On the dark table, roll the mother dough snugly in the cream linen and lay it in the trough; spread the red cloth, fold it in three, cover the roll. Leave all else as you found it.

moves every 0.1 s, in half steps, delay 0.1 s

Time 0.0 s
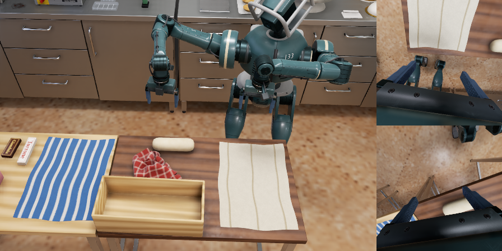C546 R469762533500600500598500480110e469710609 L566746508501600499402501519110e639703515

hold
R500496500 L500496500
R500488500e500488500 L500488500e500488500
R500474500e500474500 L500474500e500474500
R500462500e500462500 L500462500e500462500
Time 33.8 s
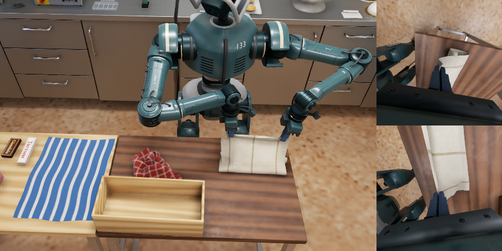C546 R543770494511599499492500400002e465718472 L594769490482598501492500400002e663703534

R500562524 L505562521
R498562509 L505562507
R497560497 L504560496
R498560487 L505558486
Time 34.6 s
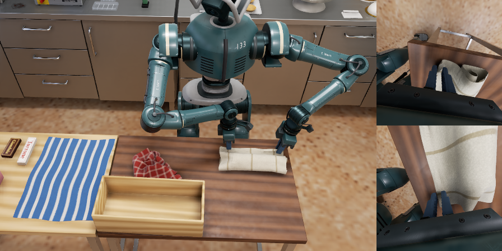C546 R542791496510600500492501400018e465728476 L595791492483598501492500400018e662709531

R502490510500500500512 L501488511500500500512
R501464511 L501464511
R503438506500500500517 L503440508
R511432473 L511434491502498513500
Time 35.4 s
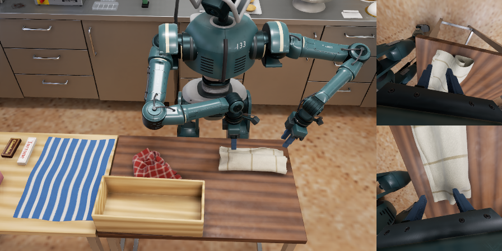C546 R548774486508600499492500400072e471717472 L598772488464593502495501400035e665702543

R564496450500500508518 L477424474500498518500
R567502453499500510500 L480450487502500510500
R562504459499500510500 L493484496
R538504475
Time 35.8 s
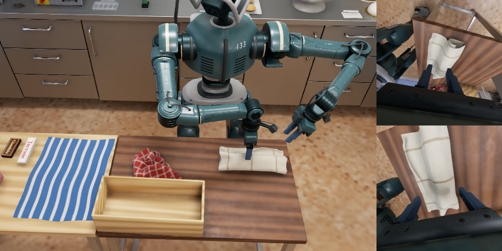C546 R561773475501600500492500400094e488715472 L595759484454589502496500400035e665701542

R514502491
hold
R500500500500500500500
hold
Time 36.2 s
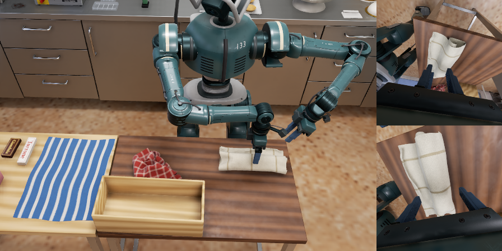C546 R564773473500600500492500400094e490715473 L595759484453589502496501400035e665701542

L500500500
R500504500
R499522499
R499544499
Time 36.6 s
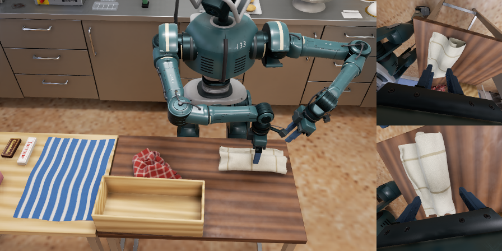C546 R565774473499600500492500400094e490715473 L595759484453588502496501400035e665701542

R500554497
R501552499500502500500
R501552499
R500550500500502500482
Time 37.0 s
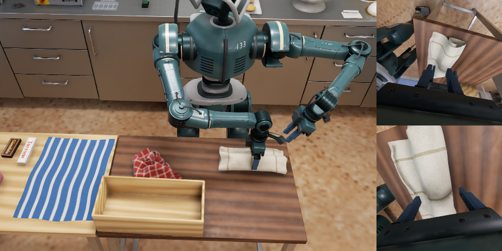C546 R565785473499600500491500400094e491721475 L595759484454589502496501400035e665701542

R499532499
R499512499
R500502500
hold
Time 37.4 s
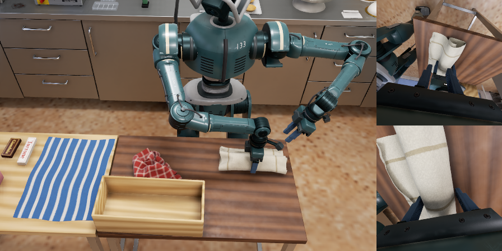C546 R564791473499600500490500400076e491723476 L595759484453589502496501400035e665701542

hold
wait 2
R500500500500500500497
hold
R500502500500500500497
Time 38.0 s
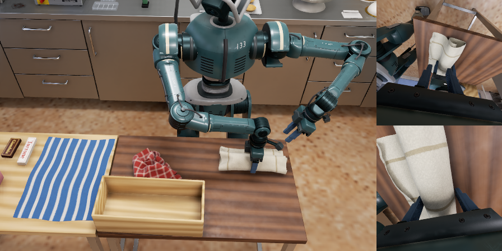C546 R564791473499600500490500400073e491723476 L595759484453588502496501400035e665701542

hold
R500500497500500500497
R500500497
R500500497499500499497
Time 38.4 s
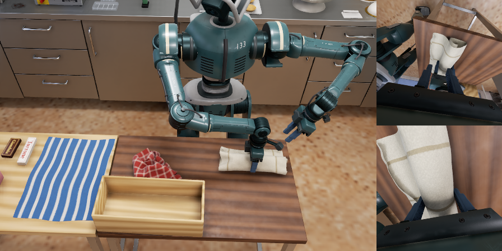C546 R564791473499600500491500400068e491723476 L595759484453588502496501400035e665701542

R500500500
R500500500500500500497
R500498500
R500488500500500500497
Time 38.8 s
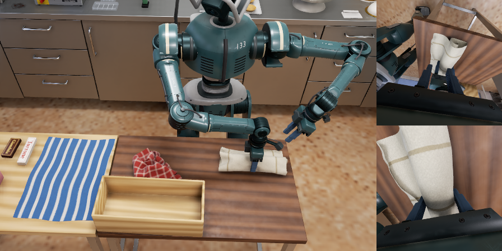C546 R564791473499600500491500400063e491723476 L595759484453588502496501400035e665701542

R499472499
R500448497
R501428496
R501414493
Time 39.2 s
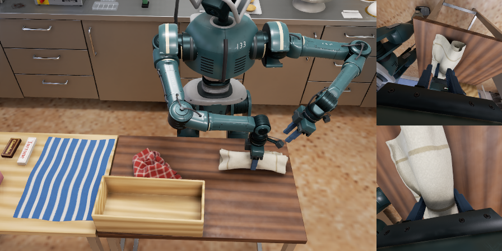C546 R564784472500600500491500400063e490718474 L595759484453588502496501400035e665701542

R498408493
R492408490
R482416487
R461432478
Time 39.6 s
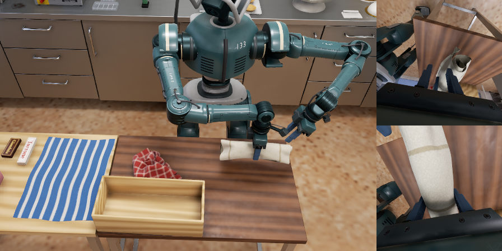C546 R563765470500600500491500400063e487709471 L595759484453588502496501400035e665701542

R440450470
R419464462
R406474458
R403478455
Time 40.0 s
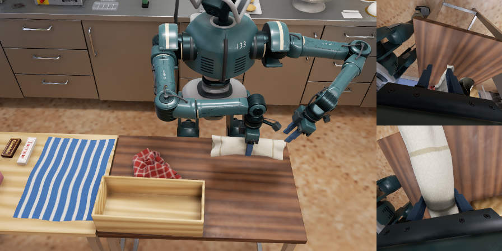C546 R549755463500600500491500400063e472705469 L595759484453588502496501400035e665701542

R401478454
R403478455
R400480453500500503500
R403484450
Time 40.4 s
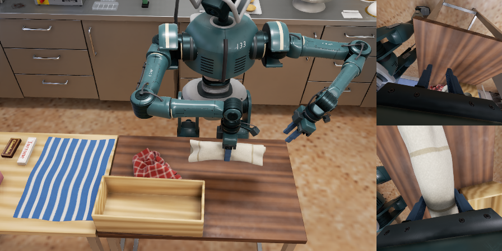C546 R528751453500600500491500400063e453702472 L595759484453588502496501400035e665701542

R405488447
R409492445
R408494441
R406496440
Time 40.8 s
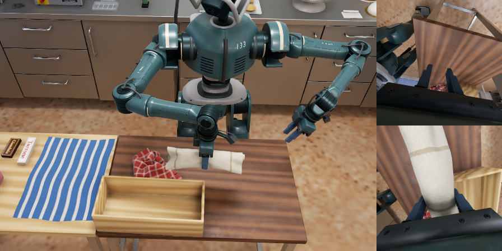C546 R507750442499600500491500400063e440701477 L595759484453588502496501400035e665701542

R408498441
R409498439
R409498439
R408500441
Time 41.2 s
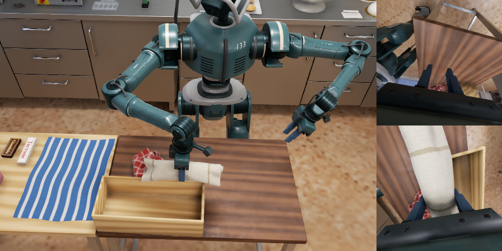C546 R487750429499600500491500400063e433701481 L595759484453588502496501400035e665701542

R409506442500498500500
R409516442500496500500
R415524448500494500500
R446518467
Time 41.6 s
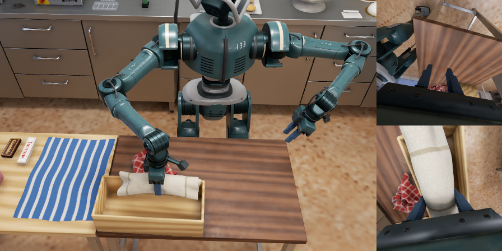C546 R467753416500600501493501400063e431702482 L595759484454589502496501400035e665701542

R484504491499498501500
hold
hold
hold
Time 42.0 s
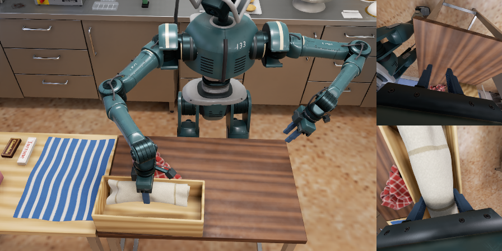C546 R463755414499600500494500400063e431702482 L595759484453588502496501400035e665701542

hold
hold
hold
R503496500
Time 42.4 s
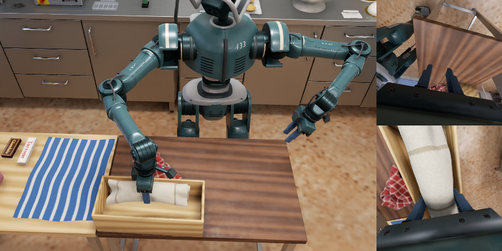C546 R463755414499600500494500400063e431702482 L595759484454589502496501400035e665701542

hold
hold
hold
hold
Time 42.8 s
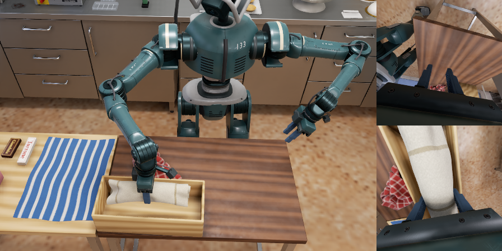C546 R463755414499600500494500400063e432702482 L595759484454589502496501400035e665701542

hold
hold
hold
hold
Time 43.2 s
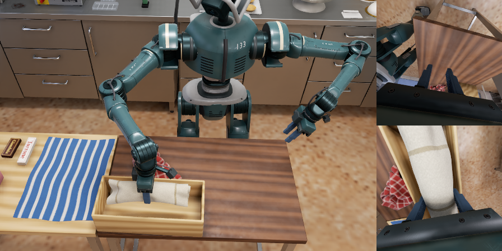C546 R463755414499600500494500400063e432702482 L595759484454589502496501400035e665701542

hold
hold
hold
hold
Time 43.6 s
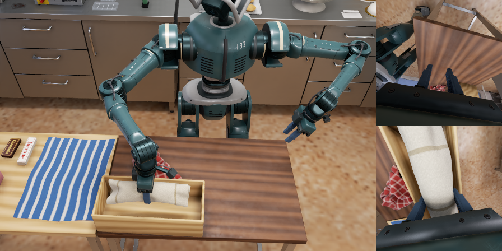C546 R463755414499600500494500400063e432702482 L595759484454589502496501400035e665701542

hold
hold
hold
hold
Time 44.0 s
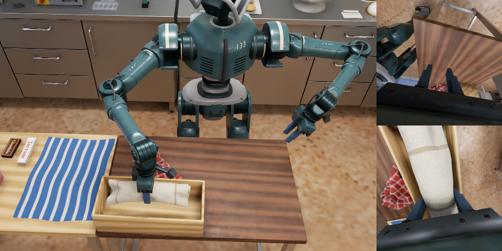C546 R463755414499600500494500400063e432702482 L595759484454589502496501400035e665701542

hold
hold
hold
hold
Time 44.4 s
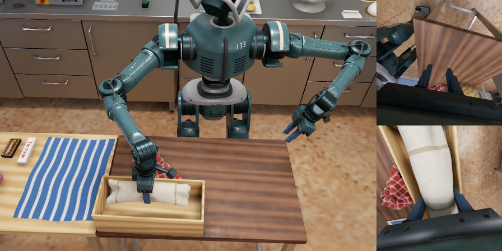C546 R463755414499600500494500400063e432702482 L595759484454589502496501400035e665701542

hold
hold
hold
hold
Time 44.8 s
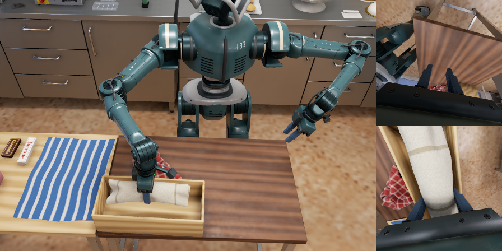C546 R463755414499600500494500400063e432702482 L595759484454589502496501400035e665701542

hold
hold
R500530497
R501562493
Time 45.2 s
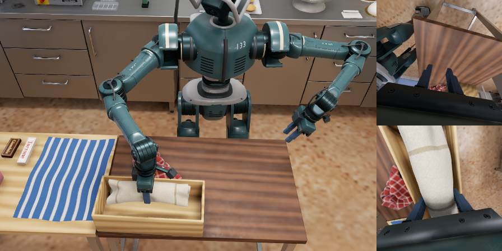C546 R463755413499600500494500400063e432703481 L595759484454589502496501400035e665701542

R500574492
R498566493
R500560497
R501554501
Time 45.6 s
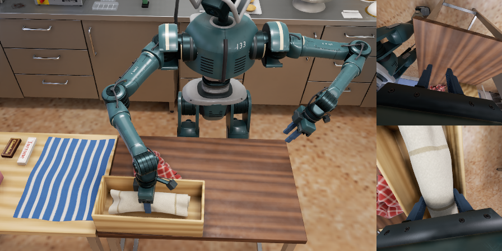C546 R463771412499600500494500400063e434710481 L595759484454589502496501400035e665701542

R500546506
R501540511
R502536515
R502530518
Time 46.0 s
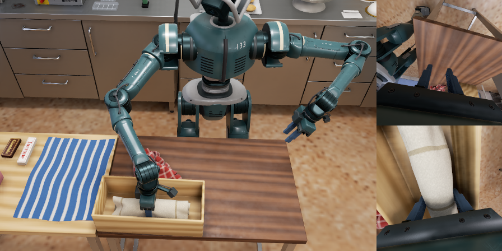C546 R463781414499600500494500400063e434714482 L595759484454589502496501400035e665701542

R502526518
R501522517501500499513
R501512511
hold
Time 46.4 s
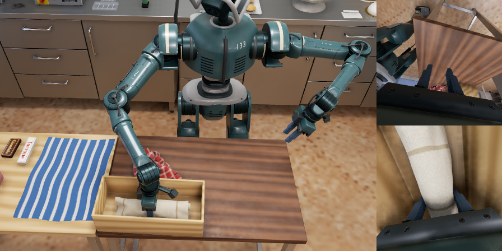C546 R463787417499600500494500400068e433716483 L595759484453589502496501400035e665701542

R500500500500500500500
hold
hold
hold
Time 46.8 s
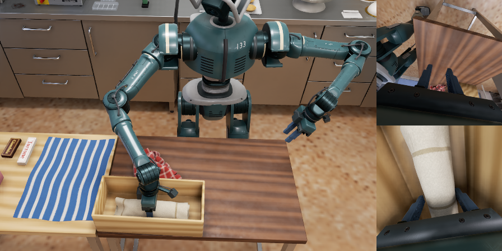C546 R463787417499600500494500400076e433716484 L595759484453588502496501400035e665701542

hold
hold
R500490500500500500512 L456506490491520495500e493506454
R499474501 L414512479481540488500e475514399
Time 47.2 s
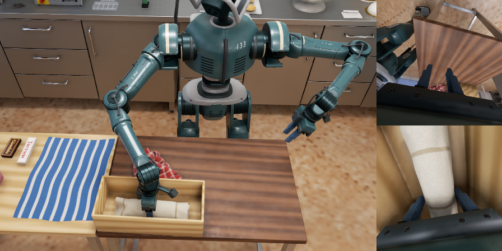C546 R464786417499600500494500400076e432716484 L592760483455589503491498400035e664701538

R497450500 L394514474478548486500
R499424501 L393514476478550486500
R502408507 L397514477480548487500
R502404515 L395512476478548486500
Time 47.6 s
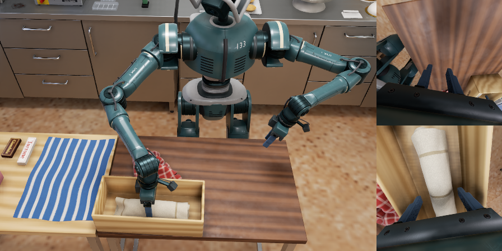C546 R464772418500600500494500400088e429709484 L569763477466594503455486412035e654706512

R499416534 L395512476478548486500e409508388
R497430551500502500495 L395512476478548486500e401498397
R492454563498514496500 L397514477480546487500
R486474566495528493484 L394514477480548487500
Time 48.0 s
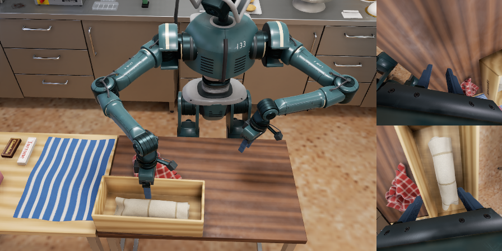C546 R463756427501600499490499400083e421704490 L547766472477597498426481436035e633707490

R476500562495544488500 L394514477480548487500
R472516555492556482487 L395514476478548486500
R469524553491562481500 L397512477478548486500
R467524551491564483487 L397512477480548487497
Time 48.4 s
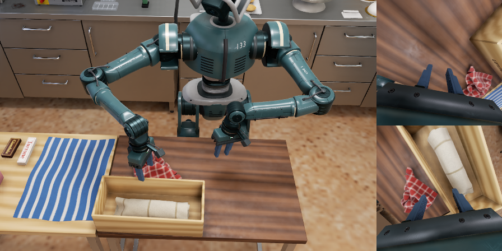C546 R457758440509599491454496412061e408705506 L525769466486598490406483469035e607706478

R467524551491564483500 L395514476478550488500
R469526550491562481486 L398514475478548488500
R468526547491562481500 L400514477480548487500
R471530544491560483493 L405520476480546487500
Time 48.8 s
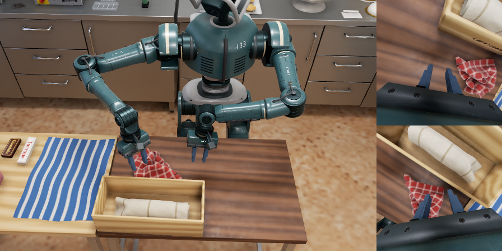C546 R450763450515596477418499443038e399703524 L503772461490597480401491507032e582705475

R477540531492548488500 L427538477484534491500
R487552515495530490500 L455552478493518496500
R497566497500516494500 L479538484497506500500
R502574486
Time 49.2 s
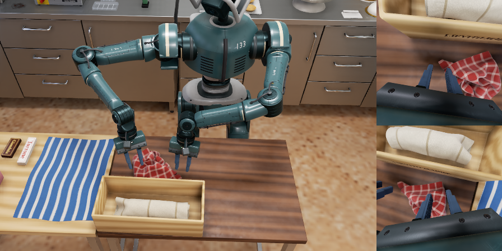C546 R446775454514594470406503466034e398703531 L491780457491596474403498524032e568709478

R505548488500500500500 L500502500499500501500
R501518496
R500500500
hold
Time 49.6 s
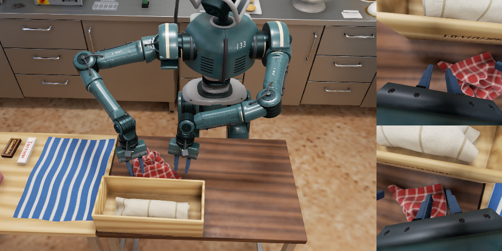C546 R447781452514594470406503466034e399705528 L491781457491596473403497524032e569709478

L500504497
L497526494
L494548492
L492554490
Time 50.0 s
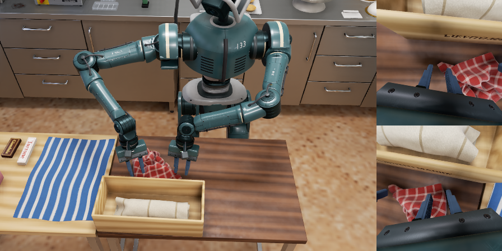C546 R447781453514594470406503466034e399705528 L491786456491596474403497524032e567712479

L494548489
L498528493
L500510497
L500502500
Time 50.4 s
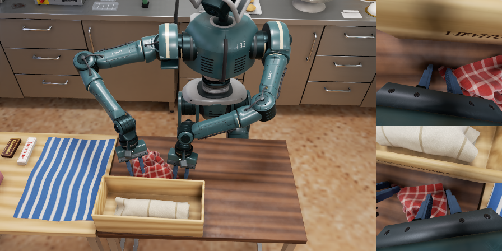C546 R447781453514594470406503466034e399705528 L490793454491596474403497524032e565716481

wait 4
L500504500
hold
L499504499
L499506499
hold
